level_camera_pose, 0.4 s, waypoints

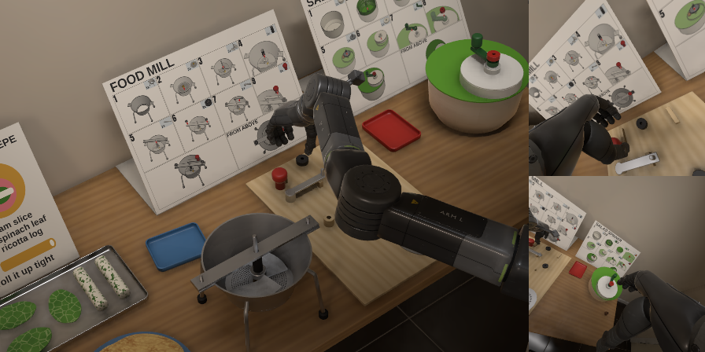R 458 907 1307, 0 100 0, -41 0 91, 96, tips 15 -12 123, 21 106 124, 4 106 125, -13 107 122, -28 104 102. L -4 1247 1378, 0 100 -1, 68 -1 -74, 43, tips 15 -18 124, 21 -76 125, 4 -76 125, -13 -77 122, -27 -79 109. Base. Camera 1350, -4 70 72, 100 6 0
R615727577500600500459500591096t500500500i500500500m500500500r500500500l500500500 L499812595500600499568499426043t500500500i500500500m500500500r500500500l500500500 B500500500

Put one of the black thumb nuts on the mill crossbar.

L501821604500600500568500427044m500501500
